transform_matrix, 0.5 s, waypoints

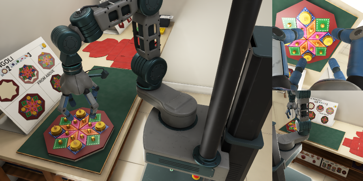R 386 159 174, 1 1 -100, 34 94 1, 85, tips 0 -52 157, 52 0 157, 0 52 157, -52 0 158. Base. Camera 7 636 665, 27 -76 -59, -95 -31 -4
matrix: -0.941 0.338 0.008 0.386 0.338 0.941 0.007 0.159 -0.005 0.010 -1.000 0.174; gripper: 0.085; thumb: 0.000 -0.052 0.157; index: 0.052 0.000 0.157; middle: 0.000 0.052 0.157; ring: -0.052 0.000 0.158
base: 0.000 0.000 0.000

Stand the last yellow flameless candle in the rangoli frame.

matrix: -0.942 0.337 -0.002 0.377 0.337 0.942 -0.001 0.135 0.002 -0.002 -1.000 0.218; thumb: 0.000 -0.051 0.157
